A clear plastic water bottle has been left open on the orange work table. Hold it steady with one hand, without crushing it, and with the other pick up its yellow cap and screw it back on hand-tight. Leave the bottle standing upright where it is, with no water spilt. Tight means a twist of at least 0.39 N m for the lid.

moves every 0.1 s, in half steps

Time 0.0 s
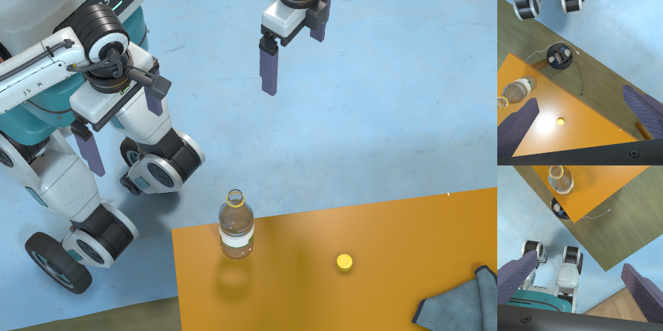C561 R454780420500600500440500420128e388726386 L521782459500600500560500580128e517727533

R500500500500500500496 L500500500500500500494
R508514497499496492500 L504514489498486502500
R517536491495488483491 L510536474495464509489
R524548488492482475500 L515548463494452511500
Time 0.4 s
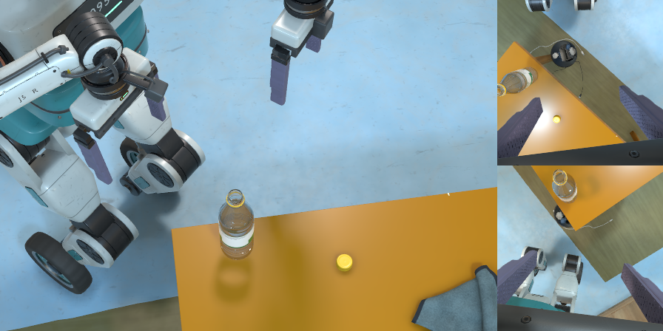C561 R456786419509600498445503417120e386728384 L522787455496600497545504589117e518729532

R526550488492482473487 L516550459492450511494
R526548488494482473500 L514550461492450511500
R526548488494480473496 L514550461492450511494e508516489
R524548488492482473500 L516550459492448511500
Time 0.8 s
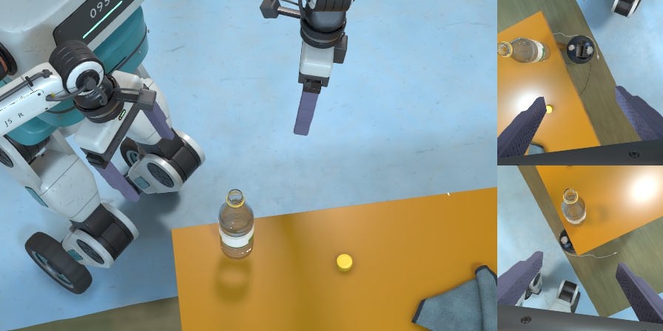C561 R462797416530595495459509409111e380736379 L526799446490599489506512599105e520733528

R525546490492482473495 L516550459491448509495
R525546492494482475500e467540485 L516550461492450511500
R525546490494482475496e466540487 L518550461492450511494
R525546490494482473500 L518550461494450511500
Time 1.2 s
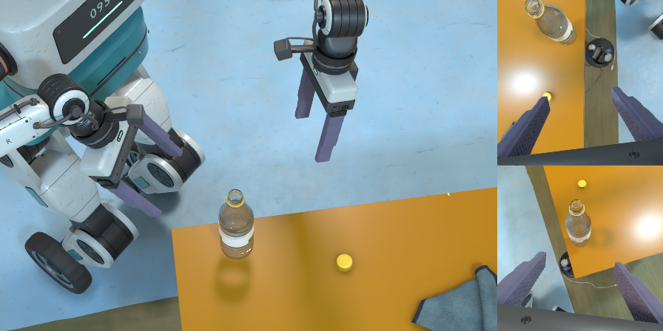C561 R468807414550587497474511404102e373745375 L530810437488597479466516593094e523738526

R525546490494482473496 L516548461494450511494
R525544490492482473500 L518548461491450509500
R525544492492482473495 L520550460491448509495
R525544490494482473500 L518548461492448511500e501514482
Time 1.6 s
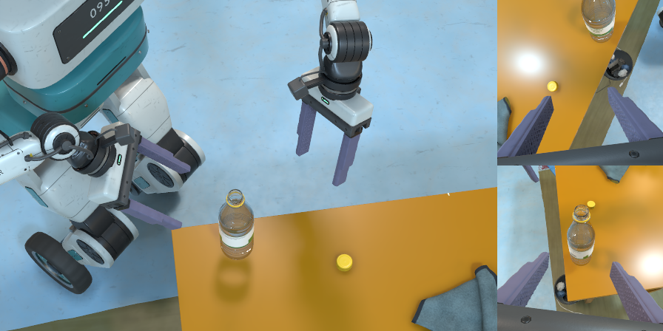C561 R474818413567575501491509401093e366757372 L534821428490595469432516571083e524743522

R523544490494482473496 L518550461492450511494e499512480
R521544491492482473500 L520548460492450511500
R523542492492482473495 L520550462492450511494
R523542490492484473500 L520548462491448509500
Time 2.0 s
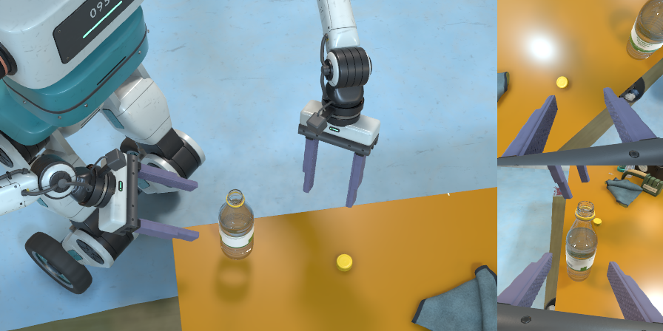C561 R479827411580559508506504400084e360768372 L539832420496592460408512538071e524747517

R521542491492484473500 L520550462493448509495e500530474
R514532496495486481500 L522548462494450511500e502540471
R506514499 L522550462492450511494e500540472
L520548462491448509500e495536470
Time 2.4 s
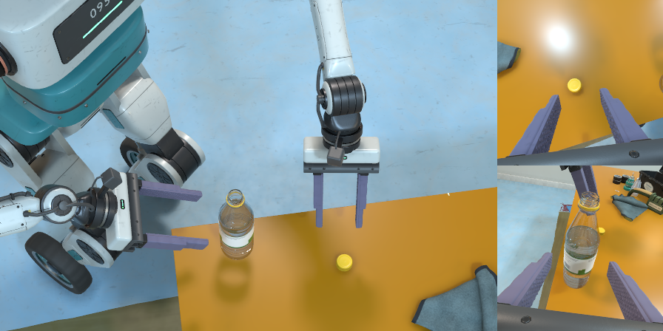C561 R481833410586550513514501401084e358775373 L544844411505590456400505499060e524755510

L518548463491448509500e491536467
L516534473493462507500e494530475
L508516489e496512490
hold
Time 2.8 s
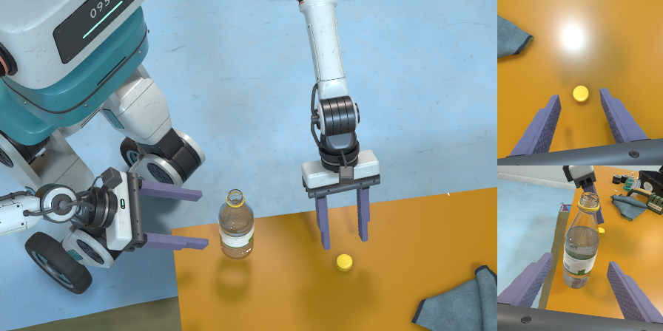C561 R481833410585550512514501401084e358775373 L546850407511588454403500478060e523761505

L500498500500500500500
hold
R500500500500500498497 L500500502500500500497
R516510501498500498497 L501520494
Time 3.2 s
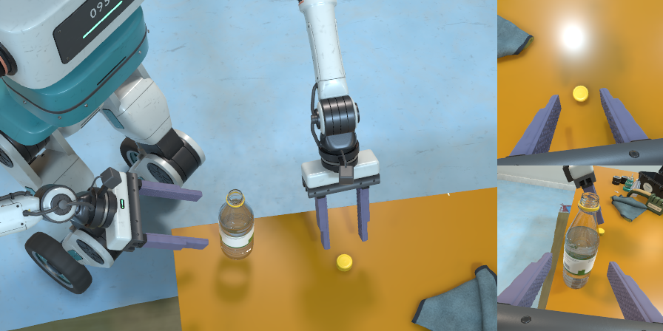C561 R482833410586550512514500401084e358775373 L546850407511588454403500477060e523761505

R541524504 L505550481500500500496
R558534507 L506564475
R562534509500500500496 L506552477500500500496
R556530509 L503534483
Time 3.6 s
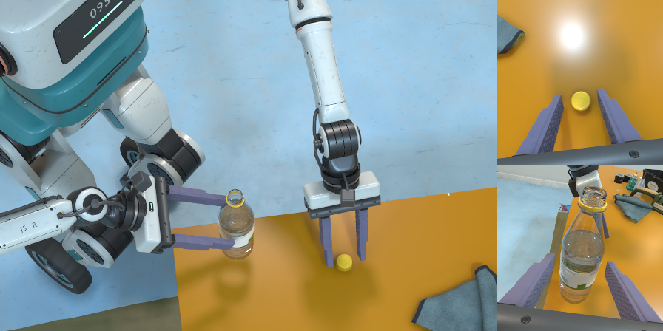C561 R494840412586550512515500401077e373780370 L547862402510589455403500478052e520772499

R550528506500500500496e556522495 L503524491500498500496
R539524504e548512499 L501514496
R527518504 L500504498498500500497
R517508503
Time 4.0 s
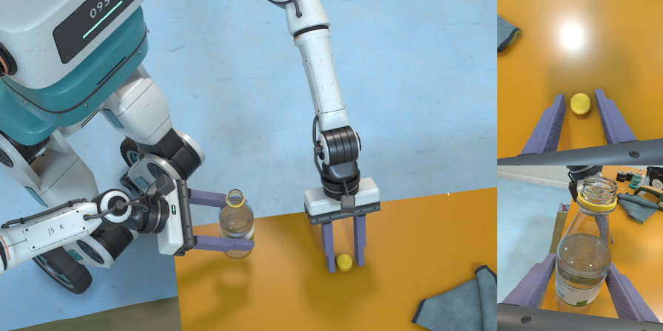C561 R502845413586550512515500401073e383783369 L548864401510588454403499477045e519775497

R506502501
hold
R498500498500500500496 L500500500500500500496
R500500500
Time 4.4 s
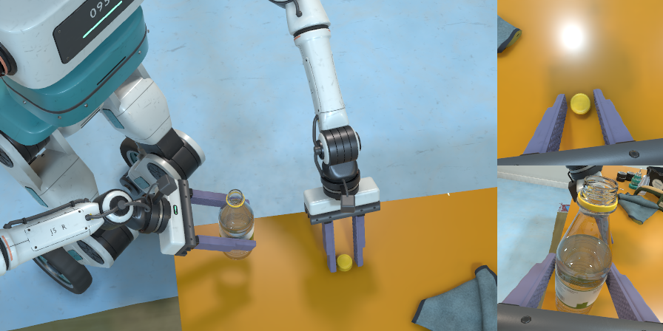C561 R502845413586550512515500401073e384784369 L548864401510588454403500477041e519775497

L500500500500500500496
hold
L500500500500500500496
R500500500500500500496
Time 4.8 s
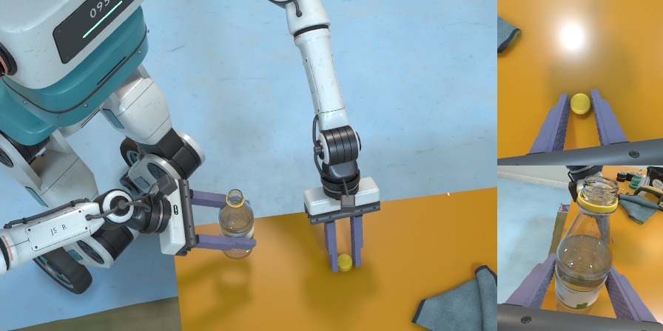C561 R502845413586550512515500401065e384784369 L548864401510588454403500477033e519775497

L500500500500500500496
R500500500500500500496
L500500500500500500496
R498500500500500500496
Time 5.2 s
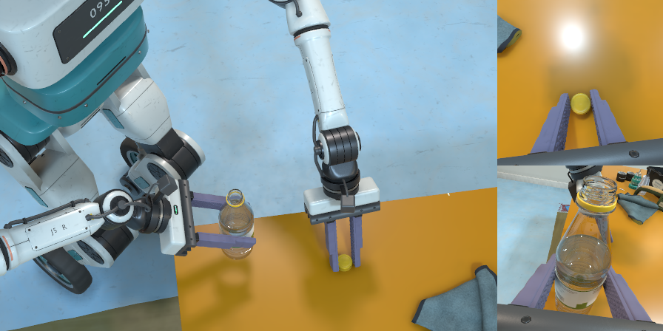C561 R502845413586550512514500401061e384784369 L548864401510588454403500477031e519775497

hold
R500500500500500500496
hold
R500500500500500500496
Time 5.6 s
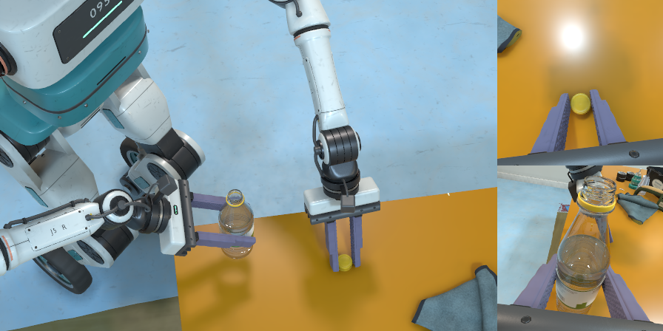C561 R502845413586550512514500401058e384784369 L548864401510588454403500477031e519775497

hold
R500500500500500500506
hold
hold
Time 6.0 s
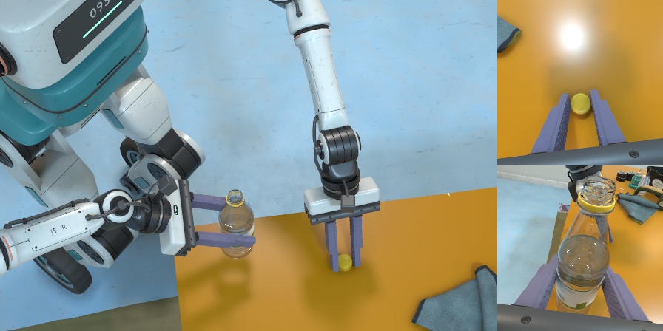C561 R502845413586550512514500401057e384784369 L548864401510588454403500477031e519775497

L500468500502496500500
R500500500500500500506 L496436501502488498500
L488412504502478500500e499426508
L479404507500468500500e496420511
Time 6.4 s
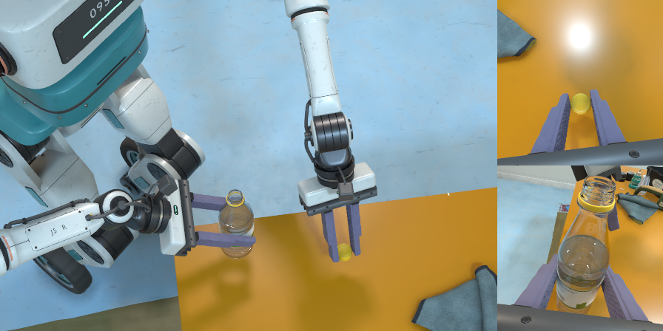C561 R502845413586550513514500401057e384784369 L546852401515588456405500468031e519764499

L475398506500462500500e487420508
L473400506500462502500e476422500
L475400506500462502500
L475400508502462500500
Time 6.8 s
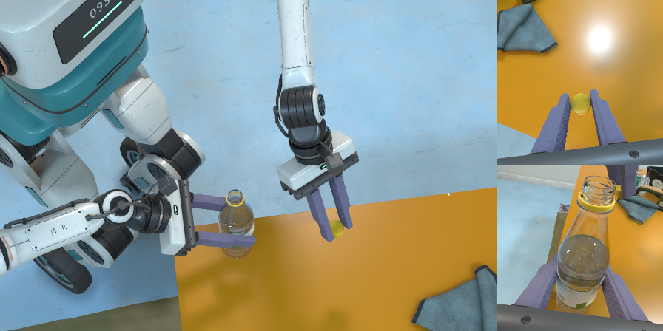C561 R502845413586550513514500401057e384784369 L541829402527588461418500442031e514746499

L473400506502462500500
L467404507500462502500
L449418512500460500500
L428438515500458500500
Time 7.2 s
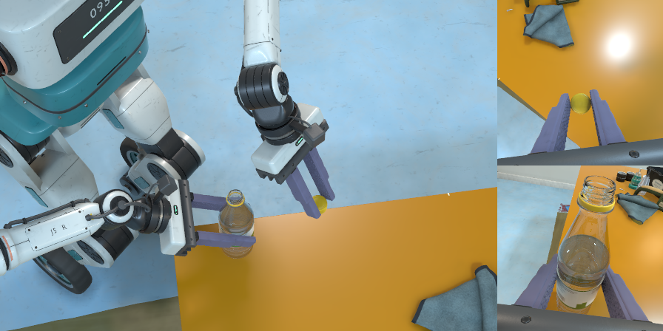C561 R502845413586550512514500401057e384784369 L530807405539588473443500418031e503733497

L410464518500458500500
L404486519502460500500e447482474
L409502516502468500500e462496476
L423512514500478502500e477504479
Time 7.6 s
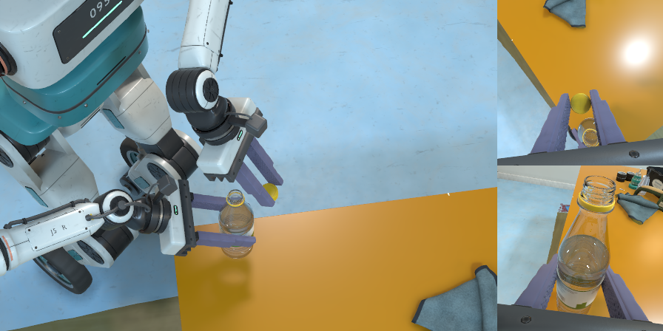C561 R502845413586550513514500401057e384784369 L510804409545588485466501406031e491727492

L455510509500488502500e490506489
hold
hold
hold
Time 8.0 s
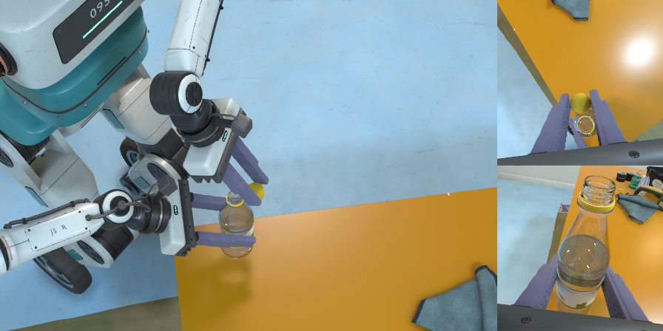C561 R502845413586550512514500401057e384784369 L506805409545588486470501405031e490728490

L484504502
L469510509
L463512510e498500500
L467512509e508508499
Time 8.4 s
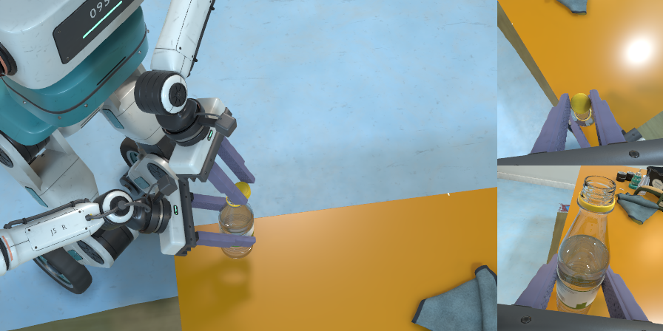C561 R502845413586550512514500401057e384784369 L500807411545588486469501405031e489727490

L481516507e508508497
L492518503
hold
hold
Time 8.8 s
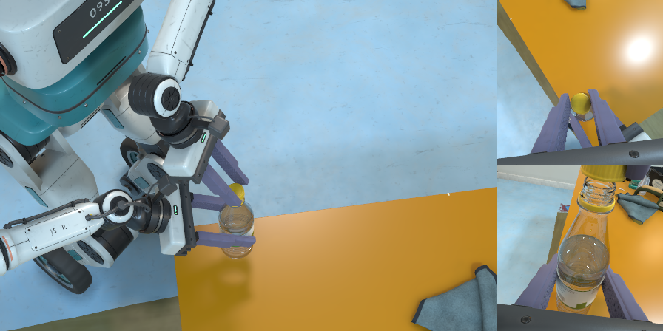C561 R502845413586550512514500401057e384784369 L498810412545588486470501405031e490729489

L500500500
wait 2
L500502500
L502504500
L502506500
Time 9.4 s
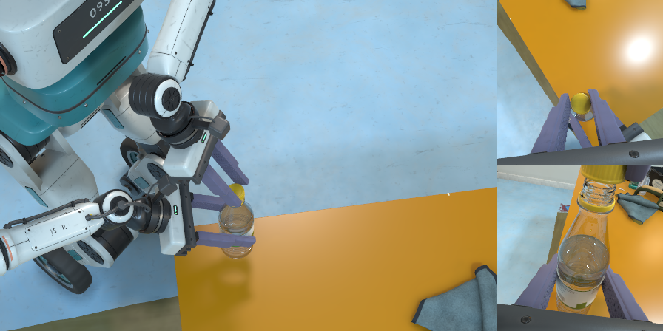C561 R502845413586550512514500401057e384784369 L498810412545588486470501405031e490729489

L500506500
hold
L500502500
L500502500
L500504500
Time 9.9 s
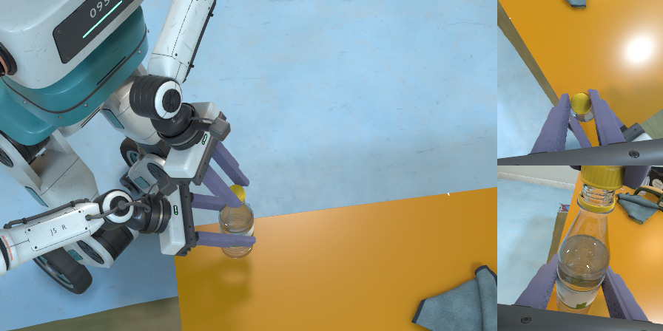C561 R502845413586550512514500401057e384784369 L498811412545588486470500405031e490729489

hold
hold
L500506500
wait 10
L498504500
hold
L496504503
hold
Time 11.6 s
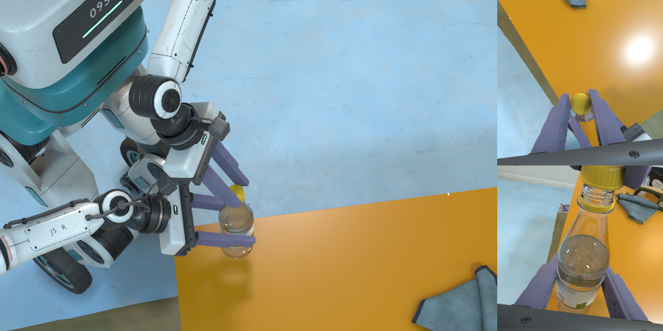C561 R502845413586550512514500401057e384784369 L498811412545588486470500405031e490729489

R500500500500500500500 L498506500
hold
hold
L500500500
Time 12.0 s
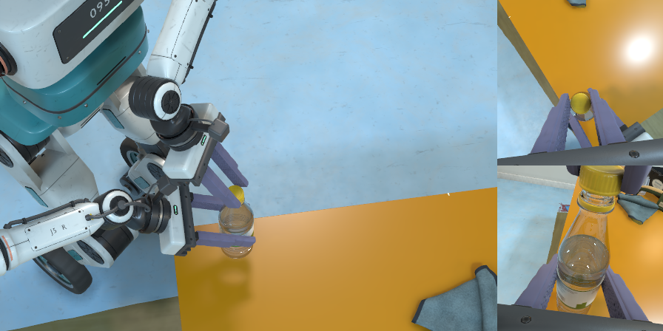C561 R502845413586550512514500401057e384784369 L498812412545588486470501405031e490729489

L500502500
hold
hold
hold
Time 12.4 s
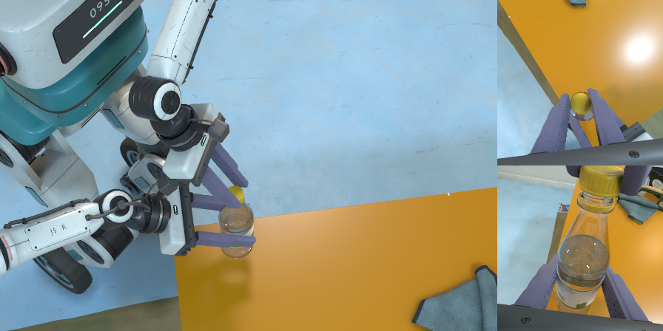C561 R502845413586550512514500401057e384784369 L498812412545588486470501405031e490730489

L500502500
hold
L500504500
hold
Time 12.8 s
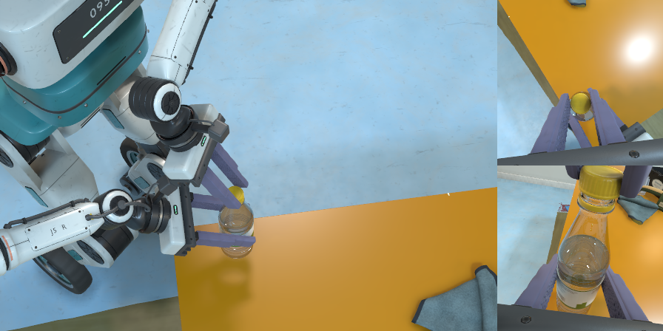C561 R502845413586550512514500401057e384784369 L498813412544589486470501405031e490730489

L500502500
hold
hold
L500502500500524500490
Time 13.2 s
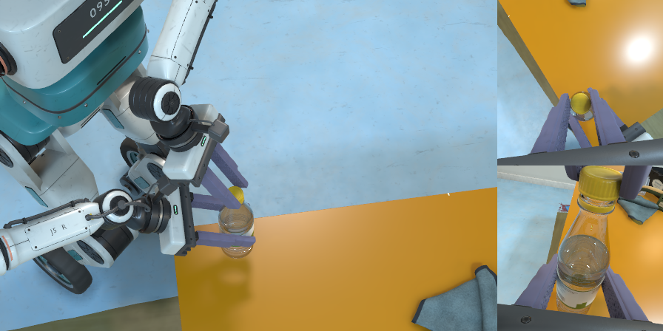C561 R502845413586550512514500401057e384784369 L498813412545588486470500405031e490730489

L500502498500546500500
L500502498500554500500
L499502496500554500500
L497502496500554500500
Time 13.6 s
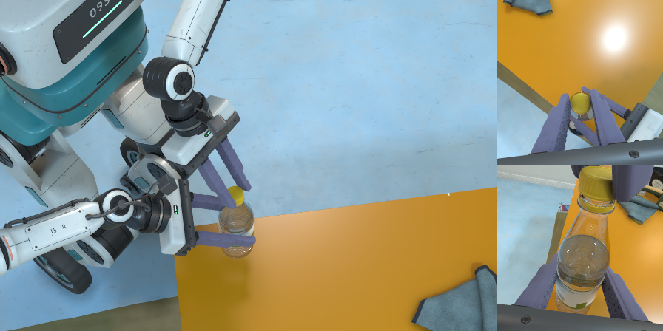C561 R502845413586550512514500401057e385784369 L497813411536588470436500423030e500728497

L497502496500554500500
L497502496500554500500
L498502498500554500500
L498502498500554500500
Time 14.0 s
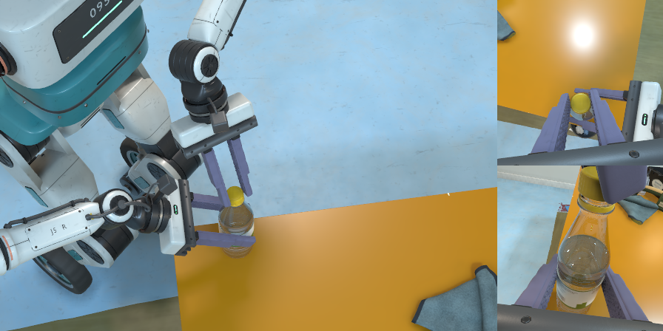C561 R502845413586550512514500401057e384784369 L497813411521588458410500456030e510732506

L498502498500550500516
L500502498500530500500
hold
hold
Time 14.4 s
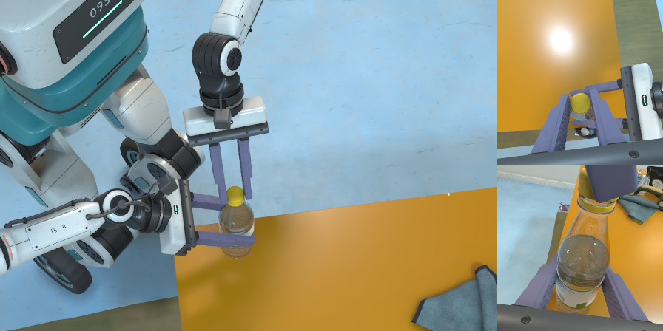C561 R502845413586550512514500401057e384784369 L496813411510588454402500479030e516737510

hold
hold
hold
hold
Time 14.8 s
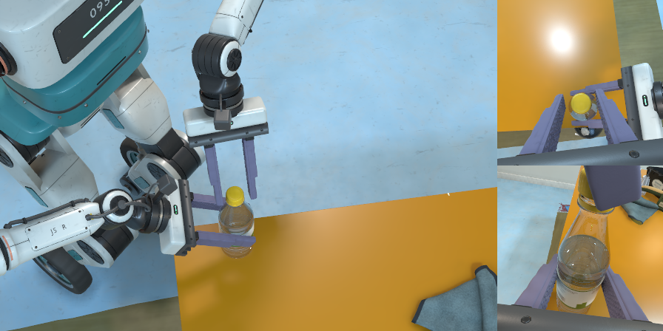C561 R502845413586550512514500401057e384784369 L497813411510589455402500479046e516737510

L500500500502496500500
L500500502513480504500
L500502502524464508500
L498502502528456512500
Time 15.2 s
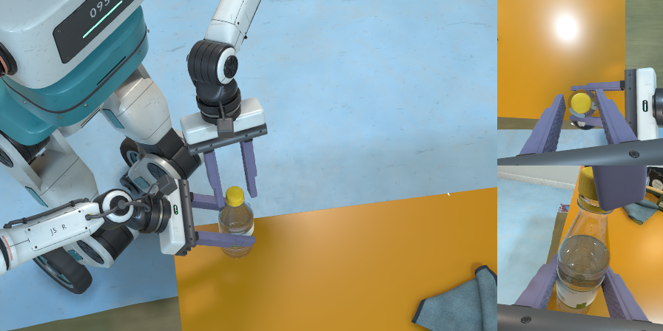C561 R502845413586550512514500401057e384784369 L497813411512592462405500469046e512736504

L499504504528456514500
L501504504526456514500
L499504504525456516500
L497504505523456521500
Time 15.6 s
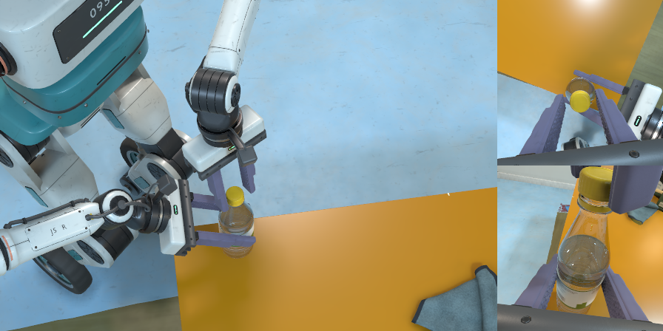C561 R502845413586550512514500401057e384784369 L496814412509599489424500435046e504739493

L498502502521458521500
L498502502512474512500
L498502500502492502460
L500500500500500498460
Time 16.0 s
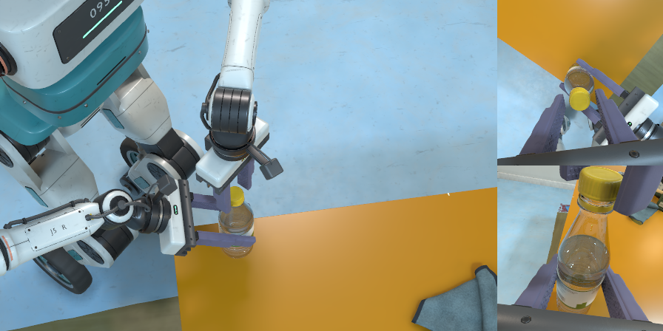C561 R502845413586550512514500401057e384784369 L496815412500600500439500421046e501744487

L502498500500502500460
hold
L500500500
L500500498500500500469
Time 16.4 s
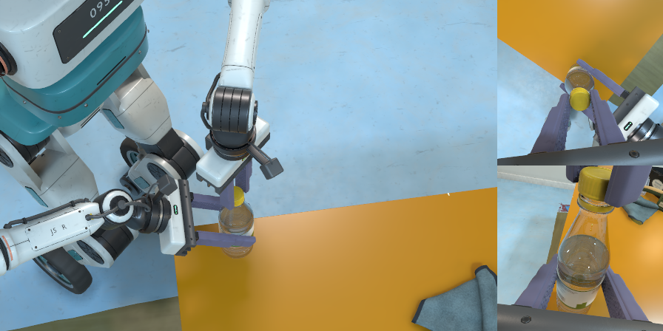C561 R502845413586550512514500401057e384784369 L496814412500600500438500421031e501744487

L500500498500506500500
L500502500500534500500
L500502500498566500500
L500502500498580500500
